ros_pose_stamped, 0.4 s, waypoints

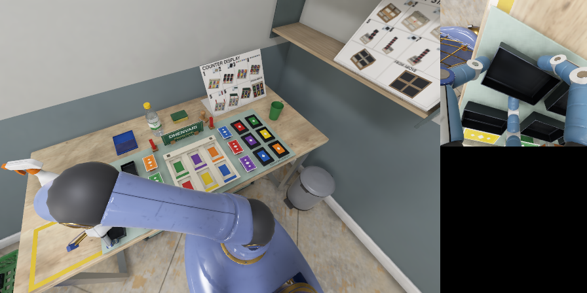R 325 415 34, -1 -1 -100, 100 -5 -1, 72, tips 0 -43 146, 38 22 146, -38 22 146. Base. Camera 5 117 780, 52 -28 -81, -47 -88 0
pose: {position: {x: 0.3255, y: 0.4145, z: 0.0336}, orientation: {x: -0.725, y: -0.688, z: 0.006, w: 0.002}}
gripper: {position: 0.0716}
thumb: {thumb_x: 0.0000, thumb_y: -0.0431, thumb_z: 0.1459}
index: {index_x: 0.0383, index_y: 0.0218, index_z: 0.1463}
middle: {middle_x: -0.0383, middle_y: 0.0219, middle_z: 0.1463}
base: {forward: 0.0000, left: 0.0000, turn_left: 0.000}

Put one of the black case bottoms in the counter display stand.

pose: {position: {x: 0.3250, y: 0.4138, z: 0.0373}, orientation: {x: -0.725, y: -0.688, z: 0.006, w: 0.002}}
gripper: {position: 0.0568}
thumb: {thumb_x: 0.0000, thumb_y: -0.0387, thumb_z: 0.1462}
index: {index_x: 0.0334, index_y: 0.0193, index_z: 0.1455}
middle: {middle_x: -0.0335, middle_y: 0.0194, middle_z: 0.1455}
